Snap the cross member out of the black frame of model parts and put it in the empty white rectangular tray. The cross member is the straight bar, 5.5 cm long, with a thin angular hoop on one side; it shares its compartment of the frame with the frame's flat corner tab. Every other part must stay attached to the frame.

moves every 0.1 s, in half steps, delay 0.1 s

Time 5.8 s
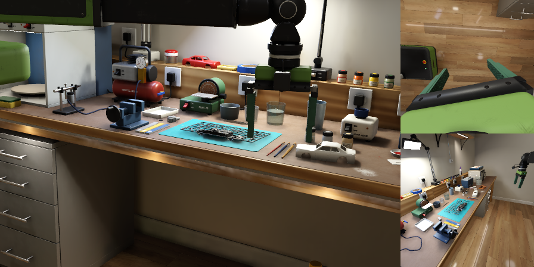C516 R543576505502600501598499479110e517509507

hold
R501500503501498498500
R503500508500496496500
R509500521501490492500
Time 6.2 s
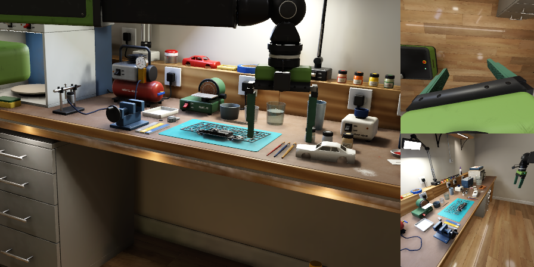C516 R543576505502600501598498480110e517509507

R513498536501482487497
R519496555499474480500
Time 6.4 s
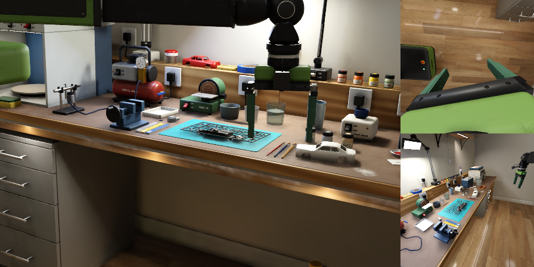C516 R544575507505600502599495484107e516509509

R522494574499466476495
R524490594499458470500
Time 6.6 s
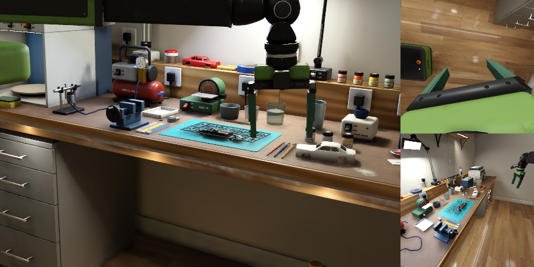C516 R546575511509600502599491490102e515509511

R527484613498450462490
R528476632498442458500
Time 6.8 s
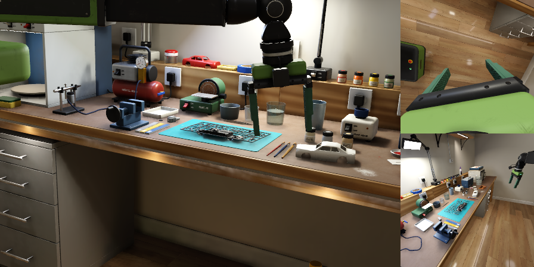C516 R548575518517599503599483501096e512509516

R525468651496434453487
R520462664492430451500
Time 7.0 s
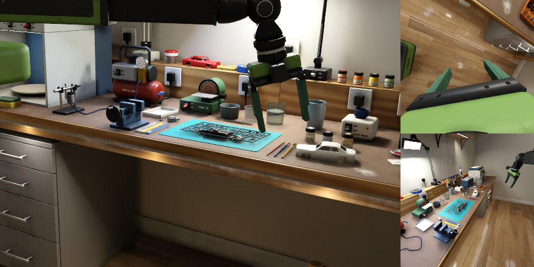C516 R550572531530595506593469521079e505509527

R509456672490428451486
R501454673489428452500
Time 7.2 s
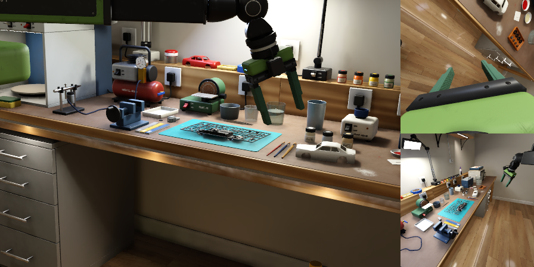C516 R551570541538592510585461535073e502509531

R492452674488430454484
R484452671486432455500
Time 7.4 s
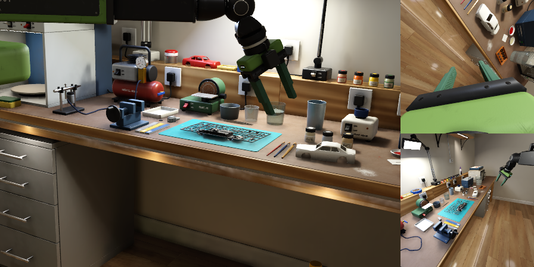C516 R551566558549585516567451555052e493509544

R476454670485434457483
R466456668484434459500
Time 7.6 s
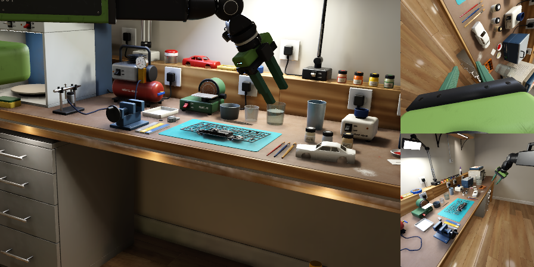C516 R550562571556580522550446568036e488509552

R461458665484436461485
R453462662483436463500
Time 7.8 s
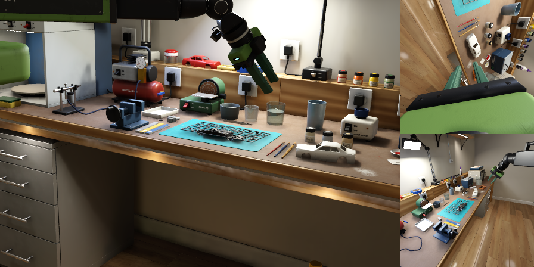C516 R547559584559575529531446578021e483509559

R448466660482438465489
R442470658481438466500
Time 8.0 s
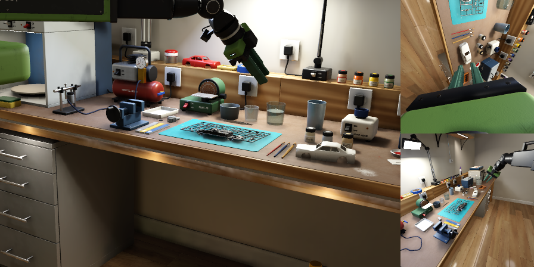C516 R544557594561572533517447583015e481509563

R436474657481438468496
R430480655480438470500
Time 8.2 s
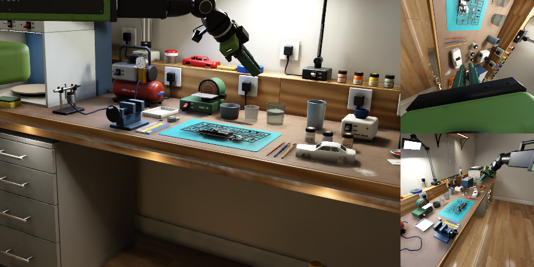C516 R538554609561568541494453588002e474509573

R424484655479438472495
R418488652478438474500
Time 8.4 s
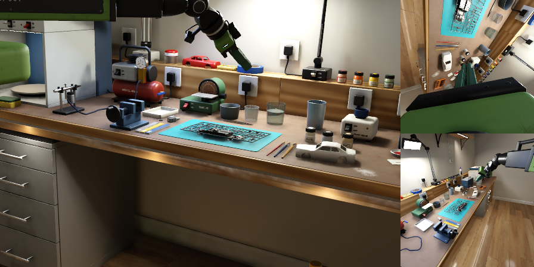C516 R534553618559566546480457588000e472509576

R413492650478438474500
R410492647479438472500
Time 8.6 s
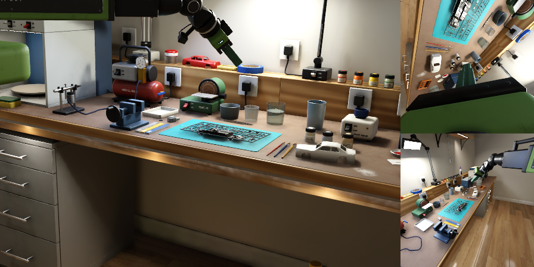C516 R528552630556565551463465586000e469509583

R404492645479438472500
R404492634482440471500
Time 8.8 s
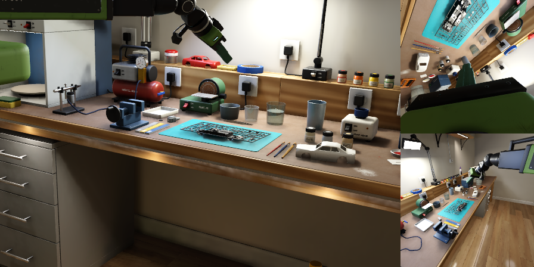C516 R521552642552564556447473580000e465509590

R407492622485444474500
R416494606486452475500
